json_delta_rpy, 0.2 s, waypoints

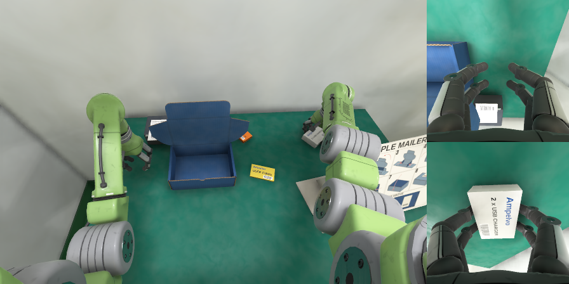R 650 -503 24, 10 -15 -98, 81 58 0, 68, tips 18 -45 147, 18 39 147, -18 40 147, -18 -44 147. L 472 237 133, 0 1 -100, 0 100 1, 34, tips 19 25 147, 18 -25 147, -18 -25 147, -18 25 147. Base. Camera 108 -5 722, 60 -3 -80, -5 -100 0

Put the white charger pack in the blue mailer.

{"right": {"position": {"x": 0.0, "y": 0.0, "z": 20.0}, "rotation": {"roll": -0.1, "pitch": -0.6, "yaw": 0.5}, "grip": 0.42, "thumb": {"thumb_x": 0.0, "thumb_y": 2.3, "thumb_z": 0.0}, "index": {"index_x": 0.0, "index_y": -7.6, "index_z": -0.7}, "middle": {"middle_x": 0.0, "middle_y": -9.1, "middle_z": -0.8}, "ring": {"ring_x": 0.0, "ring_y": 11.4, "ring_z": -0.9}}, "left": {"position": {"x": -0.6, "y": 0.0, "z": 0.0}, "rotation": {"roll": -0.1, "pitch": 0.0, "yaw": 0.0}, "thumb": {"thumb_x": 0.0, "thumb_y": 0.1, "thumb_z": 0.0}, "index": {"index_x": 0.0, "index_y": -0.1, "index_z": -0.1}, "middle": {"middle_x": 0.0, "middle_y": -0.1, "middle_z": -0.1}, "ring": {"ring_x": 0.0, "ring_y": 0.1, "ring_z": -0.1}}, "base": {"forward": 0.1, "left": 0.5, "turn_left": 0.0}}
